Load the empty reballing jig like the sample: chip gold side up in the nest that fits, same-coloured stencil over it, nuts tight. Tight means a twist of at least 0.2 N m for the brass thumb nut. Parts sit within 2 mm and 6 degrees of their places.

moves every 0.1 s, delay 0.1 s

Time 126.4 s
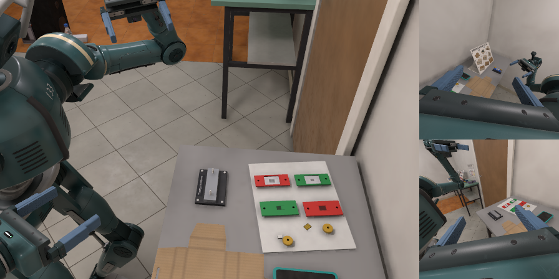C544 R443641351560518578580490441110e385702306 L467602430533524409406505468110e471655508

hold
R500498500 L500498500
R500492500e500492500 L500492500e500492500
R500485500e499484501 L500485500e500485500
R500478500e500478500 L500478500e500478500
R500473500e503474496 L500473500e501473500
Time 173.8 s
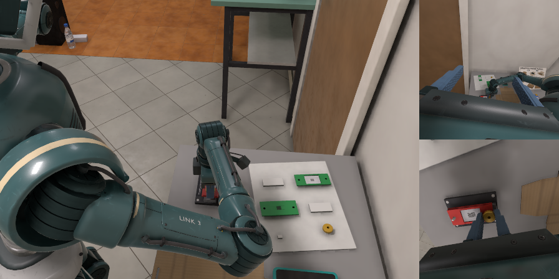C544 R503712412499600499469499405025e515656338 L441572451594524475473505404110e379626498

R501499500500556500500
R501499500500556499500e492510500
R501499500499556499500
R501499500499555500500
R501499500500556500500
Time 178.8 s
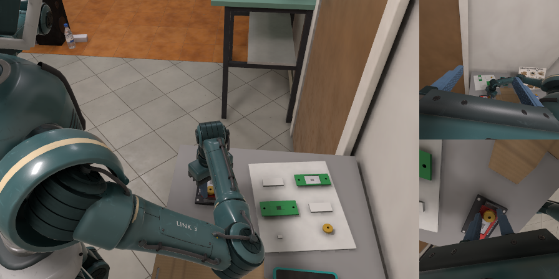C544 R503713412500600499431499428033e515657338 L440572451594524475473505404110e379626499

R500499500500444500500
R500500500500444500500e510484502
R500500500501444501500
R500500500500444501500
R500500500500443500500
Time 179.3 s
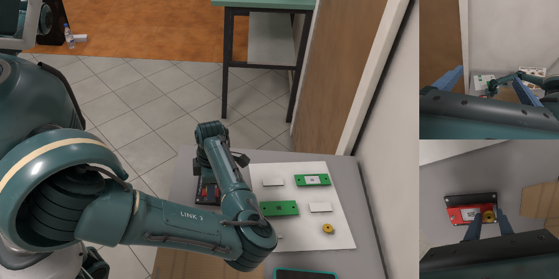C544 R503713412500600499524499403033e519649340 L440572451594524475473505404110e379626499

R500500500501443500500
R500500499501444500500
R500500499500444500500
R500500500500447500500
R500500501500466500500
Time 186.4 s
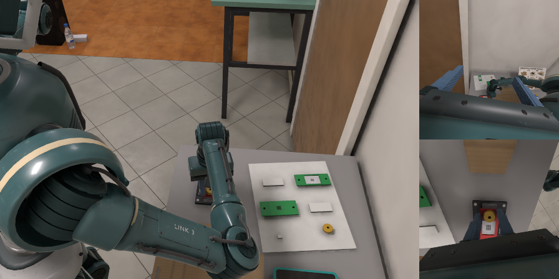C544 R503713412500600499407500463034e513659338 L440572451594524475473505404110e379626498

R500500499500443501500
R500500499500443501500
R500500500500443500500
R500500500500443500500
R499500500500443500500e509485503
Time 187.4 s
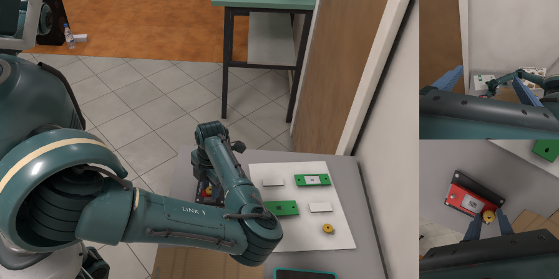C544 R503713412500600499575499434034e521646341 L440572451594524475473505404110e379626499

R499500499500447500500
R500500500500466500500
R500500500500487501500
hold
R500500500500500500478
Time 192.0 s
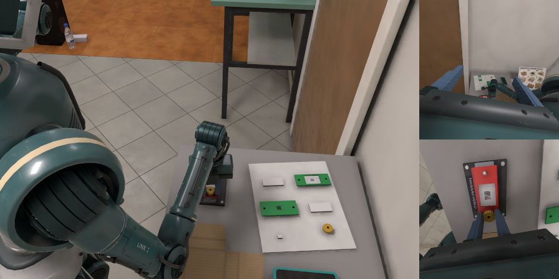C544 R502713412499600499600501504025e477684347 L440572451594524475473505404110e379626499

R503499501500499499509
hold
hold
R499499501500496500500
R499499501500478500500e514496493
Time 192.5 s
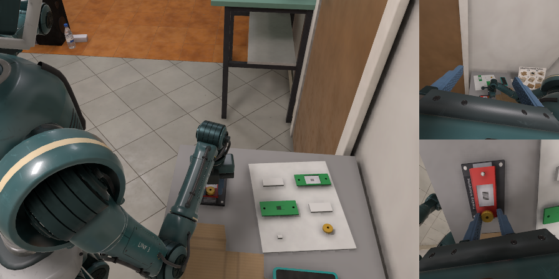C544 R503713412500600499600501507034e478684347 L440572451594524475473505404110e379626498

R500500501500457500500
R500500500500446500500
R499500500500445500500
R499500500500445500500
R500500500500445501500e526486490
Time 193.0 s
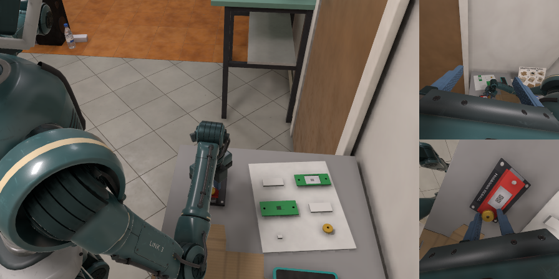C544 R503713412500600499558501581034e490679342 L440572451594524475473505404110e379626498

R500500500500445501500
R500500500500444501500
R499500500500444500500
R499500500500445500500
R499500500500445501500
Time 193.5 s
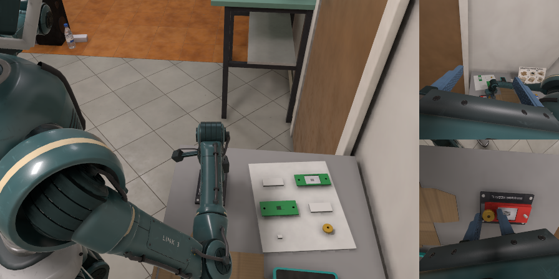C544 R503713412500600499463501593034e501671339 L440572451594524475473505404110e379626498

R500500500500445501500
R500500500500445500500
R500500500500448500500
R500500500500467500500
R500500500
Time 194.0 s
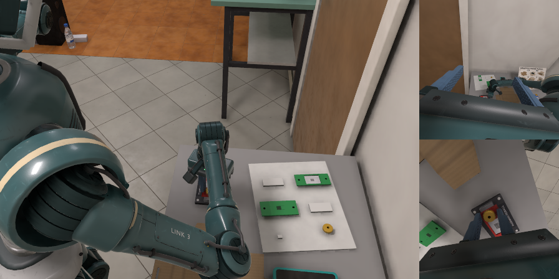C544 R503713412500600499405501531034e509665338 L440572451594524475473505404110e379626498

R500500499500498500500
R500500500500500500478
hold
hold
hold
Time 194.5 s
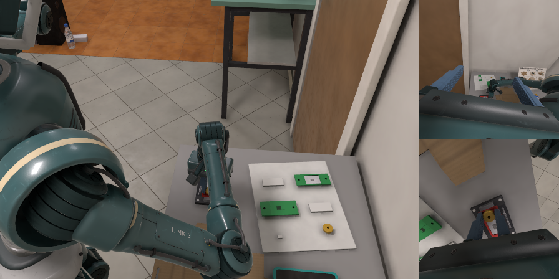C544 R503713412500600499404500529024e509665338 L440572451594524475473505404110e379626498

hold
hold
R501500500500518500500e498502499
R501500500500537500500
R501500500500546500500
R501500500500546500500
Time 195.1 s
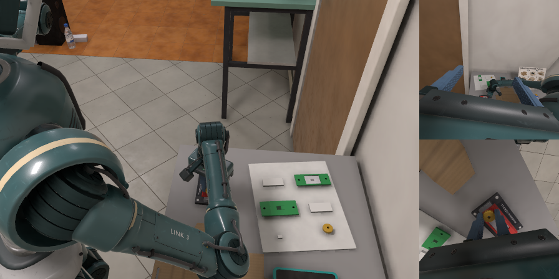C544 R503713412500600499424501565024e506667338 L440572451594524475473505404110e379626499

R501500500500546500500
R501500500500546500500
R501500500500547500500
R501500500500545500500
R501500501500536500500
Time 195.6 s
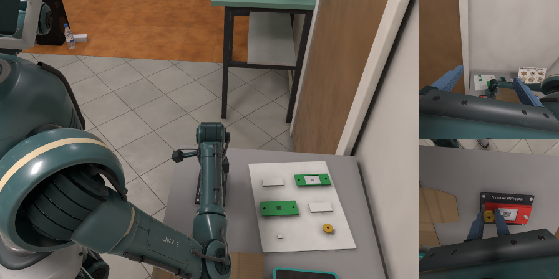C544 R503713412499600499497501600024e498674339 L440572451594524475473505404110e379626499

R501500501500524500500e494505502
R501500501500513499500
hold
hold
R501499501501523500500
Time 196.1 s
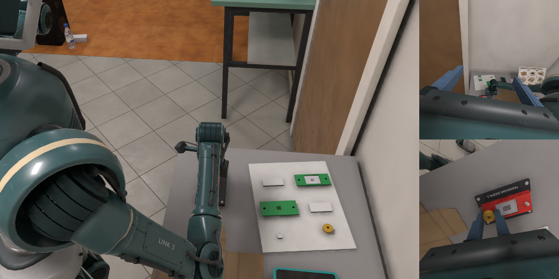C544 R503713412500600499522501598024e496676340 L440572451594524475473506404110e379626499

R501499501501546500500
R500499501500556500500
R501499502500555500500
R500500503501542499500e482508507
R501500503501528499500
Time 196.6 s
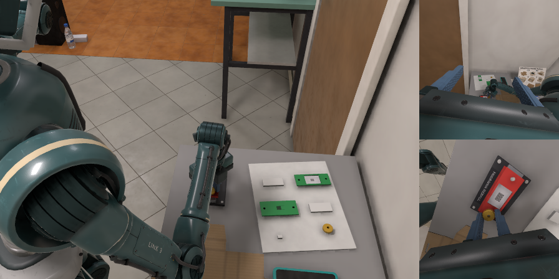C544 R503713411499600498586501551026e485682343 L440572451594524475473506404110e379626498

R502500503501513499500
R502500502501505500500
hold
hold
R501500501500504499500
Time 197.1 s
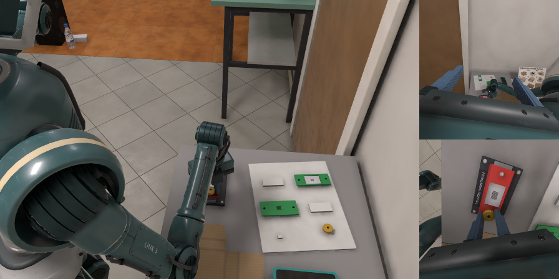C544 R503713411499600499592501539024e483682344 L440572451594524475473506404110e379626499

R500500501500510499500
R500500501501513499500
R500500501501512500500
R500500501501508500500
hold
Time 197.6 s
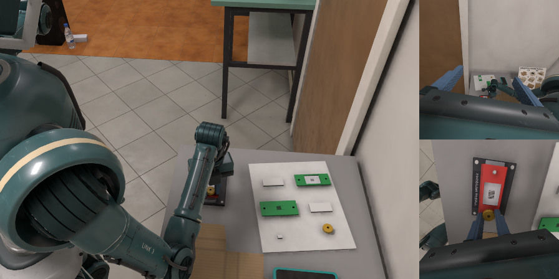C544 R502713411500600499597501523024e481683345 L440572451594524475473505404110e379626499

hold
R500500500500504500500
R500500500500508500500
R500500500500510500500
R500500500500510500500
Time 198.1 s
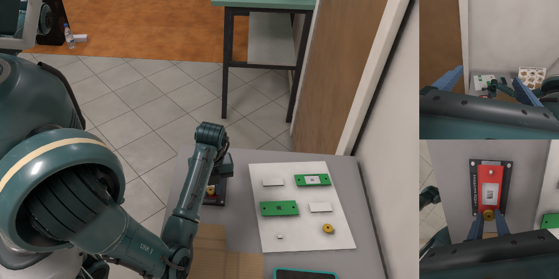C544 R502713411500600499599501514025e479684345 L440572451594524475473505404110e379626499

R500500499500507500500
hold
hold
R500500500500500500515
R500500500500500500511
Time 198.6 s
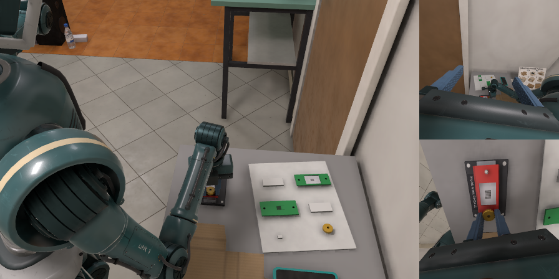C544 R502713411500600499600500509028e478684346 L440572451594524475473505404110e379626499

hold
hold
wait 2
R505489499501501500500e517494495
R511480496503503500500e532488488
R525479492508508500500e527490480
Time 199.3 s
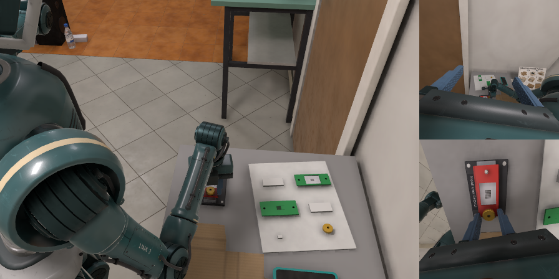C544 R504710411500600500600500507036e484682343 L440572451594524475473505404110e379626498

R537486489514514500508e512497474
R547492487518517499500
R551496485519518498500
R553498484519519496500
R554498485519519495500e487505482
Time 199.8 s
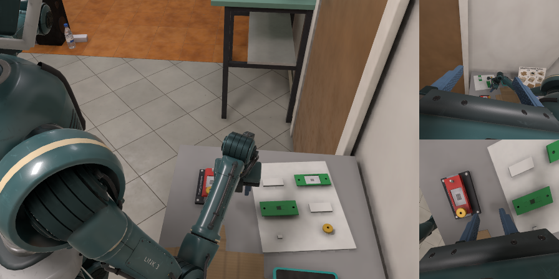C544 R528705404507595530597500477044e486682330 L440572451594524475473505404110e379626499

R555497484519519493500e479509497
R556497484518519492500e472512513
R556498482517519490500e476510517
R555498482516519489500
R555500481515520488500
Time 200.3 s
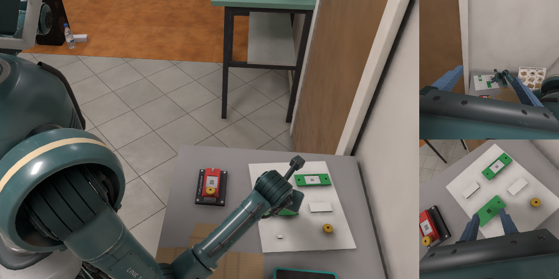C544 R554704396531581550586499449044e476686333 L440572451594524475473505404110e379626498

R554503481515519488500
R547510484513517488500
R539515487511515488500
R526516491507512491500
R516514495504508494500
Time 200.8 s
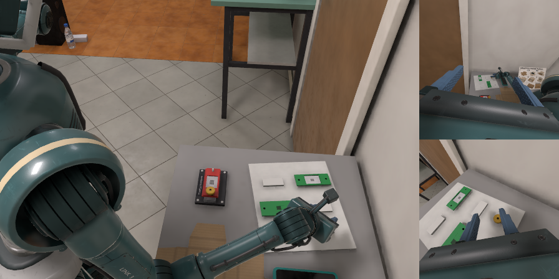C544 R578708387561559553566499425044e474687336 L440572451594524475473505404110e379626498

R508508498
R503504500501501499500e501500497
hold
hold
hold
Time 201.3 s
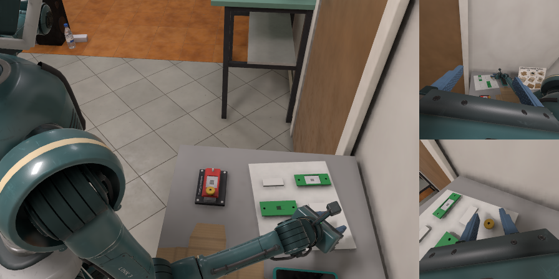C544 R581711386566555551562498422044e474687335 L440572451594524475473505404110e379626499

hold
hold
R498509503500499501500
R496517504
R496519503501499501500
R498514501
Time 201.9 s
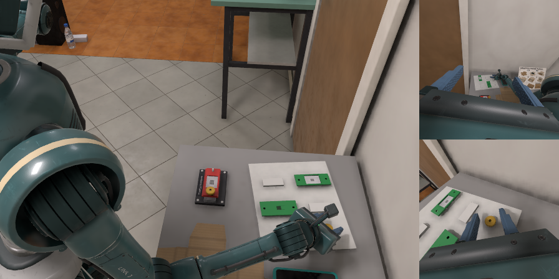C544 R580717387564556553563500423044e473687336 L440572451594524475473505404110e379626499

R500507500
hold
hold
R500500500500500500468
hold
hold
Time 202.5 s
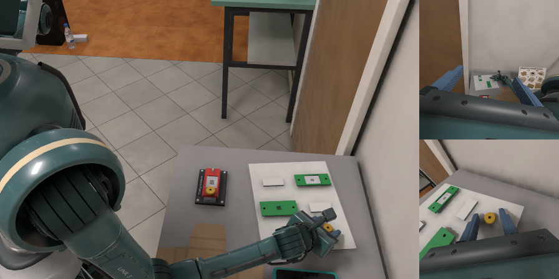C544 R580718387564556553564500423034e473687335 L440572451594524475473505404110e379626499

hold
hold
hold
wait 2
R498489501500499500500
R496477503500498500500
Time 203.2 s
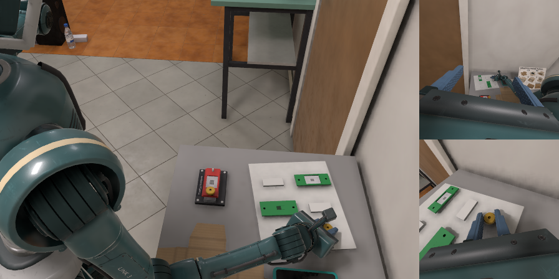C544 R579717388564556553564500423025e473687335 L441572451594524475473505404110e379626499

R492465506500494500500
R485461510500490500500e504499490
R472470518500488500500e497501489
R460484526500487500500
R453495530500486500500
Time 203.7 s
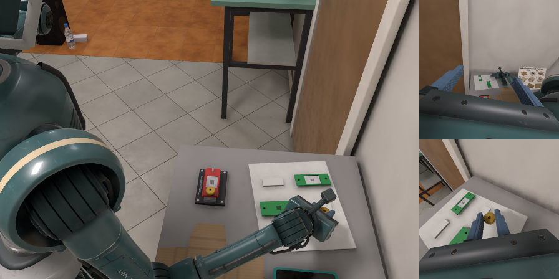C544 R571702393556556561574500433025e471688332 L441572451594524475473506404110e379626499

R452499531500486500500
R452501530500486500500
R452500530500486500500e482503497
R452500530500486500500e484502497
R452500530501487500500e485502499
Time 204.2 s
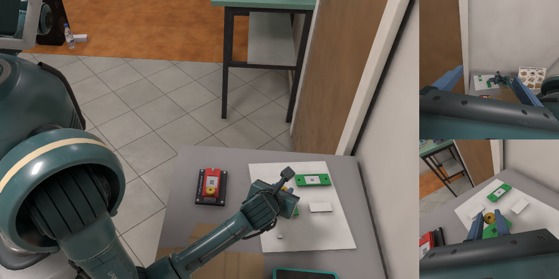C544 R546701409540556573588499453025e461689331 L440572451594524475473505404110e379626499

R452500530501487500500e485501500
R452500530500487500500
R452501530500486500500
R453503528500486500500
R457507525500488500500
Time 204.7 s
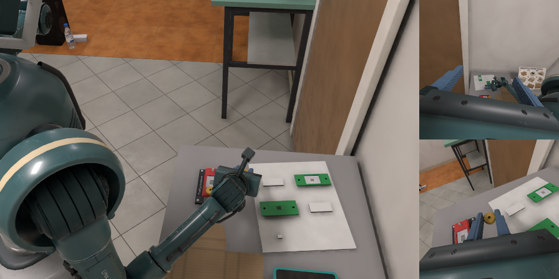C544 R521702425521556580597499475025e454690333 L440572451594524475473505404110e379626498

R464510522501490500500
R474511516501492500500
R482509510500495500500
R491505505
R496503502
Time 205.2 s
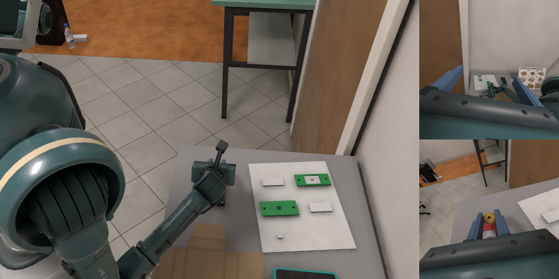C544 R506706434510555583599499489025e450690334 L440572451594524475473505404110e379626498

hold
hold
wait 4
R498500501500499502500
R496501501499498503500
hold
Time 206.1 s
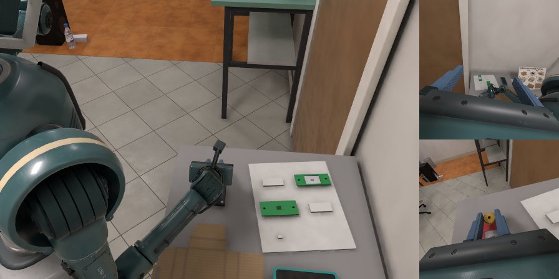C544 R505707434508555583599501490025e450690335 L440572451594524475473505404110e379626498

R499502500e503501497
R499505500
R500507500
R500507500
R500507500
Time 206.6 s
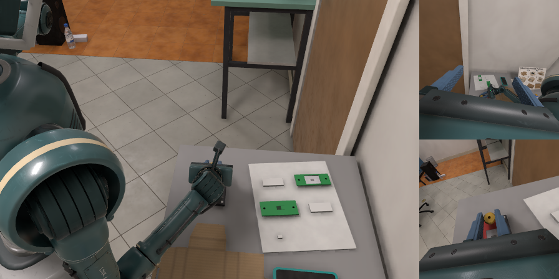C544 R504709434507556582600501491025e451690334 L440572451594524475473505404110e379626499

hold
R500502500
hold
hold
R500500500500500500515
R500500500500500500511
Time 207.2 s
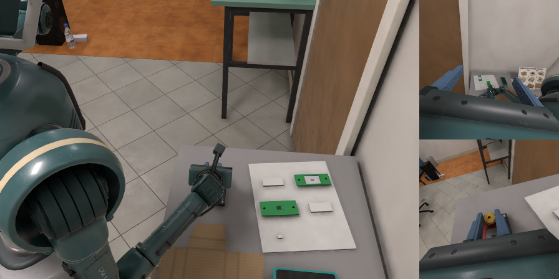C544 R504711434507556582600501491028e451690333 L440572451594524475473505404110e379626499

hold
R500500500
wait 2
R500499500494489500508
R500498499488478499500
R501498498485473498500
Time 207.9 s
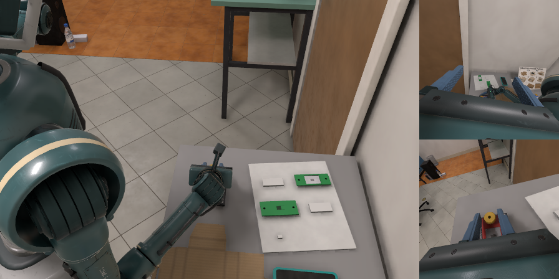C544 R504710434499560580600501501041e460690334 L440572451594524475473506404110e379626499

R499499498486473498500
R499498498486472496500
R500498498486472494500
R500498498486473493500
R500498498487473492500
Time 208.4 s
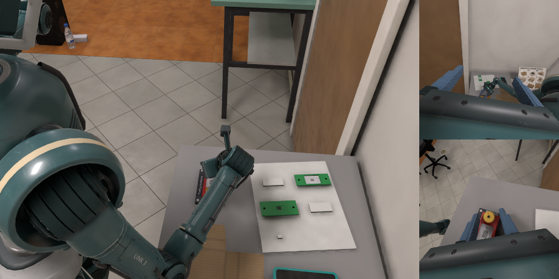C544 R504709433470579553588501548044e483683343 L440572451594524475473505404110e379626499

R500497498489473491500
R500497499490473490500
R499498499490473489500
R499499500491473488500
R500500500493473487500
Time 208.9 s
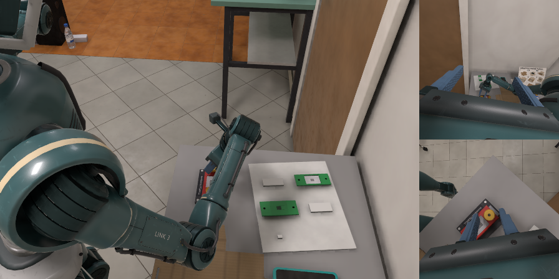C544 R504708432467592520555501584044e495673354 L440572451594524475473506404110e379626499

R500500500494474486500
R500500500496474486500
R500500500497475487500
R500500500498474486500
R500500500500472486500
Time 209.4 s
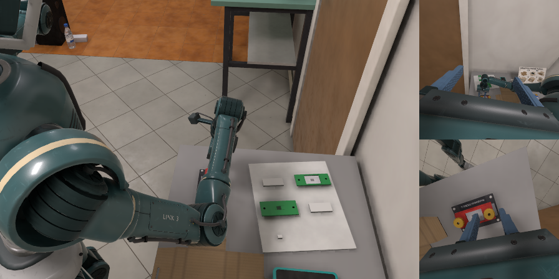C544 R504708432486599500511501599044e499668359 L440572451594524475473505404110e379626499

R500499500501465490500
R500500500501457494500e514489496
R500500500501451498500
R500500499501448500500
R500500500500446500500
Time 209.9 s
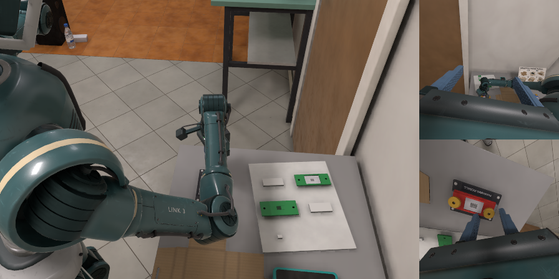C544 R505708432500600498441501581044e505663358 L440572451594524475473505404110e379626499

R500500500500446500500
R500500500500446500500
R500500500500446501500
R500500500500445501500
R500500500500446500500
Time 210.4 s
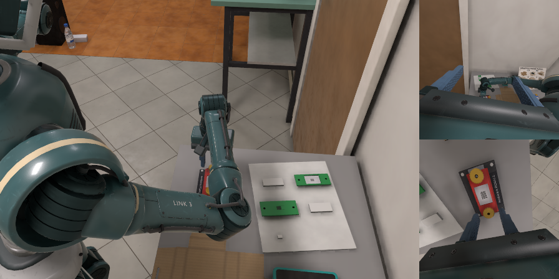C544 R505708432500600499400500496044e510656358 L440572451594524475473505404110e379626499

R500500500500446500500
R500499500500446500500
R500500500500445501500
R500500500500445501500e508486500
R501500500501446500500
